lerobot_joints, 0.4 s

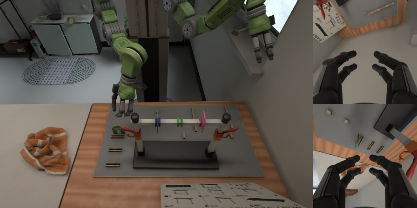R joints -24 -7 63 50 20 -124 33, 546 -93 219, 24 -32 -92, 87 50 5, 21, tips 18 -19 146, 18 19 147, -18 18 146, -18 -18 146. L joints 40 -26 76 92 50 -134 -10, 421 483 407, 44 37 -82, -87 41 -29, 40, tips 18 28 146, 18 -28 146, -18 -27 146, -18 28 146. Torso joints 804. Base. Camera 999 80 786, -66 -2 -75, -2 100 -2
{"right_j1.pos": -24.4, "right_j2.pos": -6.5, "right_j3.pos": 62.7, "right_j4.pos": 50.2, "right_j5.pos": 20.2, "right_j6.pos": -124.5, "right_j7.pos": 33.5, "right_grip.pos": 17, "right_thumb_x.pos": 18.5, "right_thumb_y.pos": -18.7, "right_thumb_z.pos": 146.4, "right_index_x.pos": 18.4, "right_index_y.pos": 18.7, "right_index_z.pos": 146.7, "right_middle_x.pos": -18.4, "right_middle_y.pos": 18.4, "right_middle_z.pos": 146.5, "right_ring_x.pos": -18.4, "right_ring_y.pos": -18.4, "right_ring_z.pos": 146.4, "left_j1.pos": 40.0, "left_j2.pos": -26.0, "left_j3.pos": 75.7, "left_j4.pos": 91.6, "left_j5.pos": 49.9, "left_j6.pos": -134.3, "left_j7.pos": -10.4, "left_grip.pos": 32, "left_thumb_x.pos": 18.5, "left_thumb_y.pos": 28.2, "left_thumb_z.pos": 146.4, "left_index_x.pos": 18.4, "left_index_y.pos": -28.1, "left_index_z.pos": 146.3, "left_middle_x.pos": -18.4, "left_middle_y.pos": -27.5, "left_middle_z.pos": 146.1, "left_ring_x.pos": -18.4, "left_ring_y.pos": 27.5, "left_ring_z.pos": 146.4, "t1.pos": 803.7, "forward.pos": 0.0, "left.pos": 0.0, "turn_left.pos": 0.0}

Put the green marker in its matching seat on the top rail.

{"right_j1.pos": -20.3, "right_j2.pos": -2.6, "right_j3.pos": 58.1, "right_j4.pos": 42.1, "right_j5.pos": 22.0, "right_j6.pos": -122.0, "right_j7.pos": 47.1, "right_grip.pos": 17, "right_thumb_x.pos": 18.5, "right_thumb_y.pos": -17.9, "right_thumb_z.pos": 145.9, "right_index_x.pos": 18.4, "right_index_y.pos": 18.4, "right_index_z.pos": 146.2, "right_middle_x.pos": -18.4, "right_middle_y.pos": 18.6, "right_middle_z.pos": 146.6, "right_ring_x.pos": -18.4, "right_ring_y.pos": -18.7, "right_ring_z.pos": 146.5, "left_j1.pos": 40.0, "left_j2.pos": -26.0, "left_j3.pos": 75.7, "left_j4.pos": 91.6, "left_j5.pos": 49.9, "left_j6.pos": -134.3, "left_j7.pos": -10.4, "left_grip.pos": 32, "left_thumb_x.pos": 18.5, "left_thumb_y.pos": 28.2, "left_thumb_z.pos": 146.3, "left_index_x.pos": 18.4, "left_index_y.pos": -28.2, "left_index_z.pos": 146.3, "left_middle_x.pos": -18.4, "left_middle_y.pos": -26.7, "left_middle_z.pos": 146.0, "left_ring_x.pos": -18.4, "left_ring_y.pos": 27.6, "left_ring_z.pos": 146.3, "t1.pos": 803.7, "forward.pos": 0.1, "left.pos": -0.1, "turn_left.pos": 0.0}
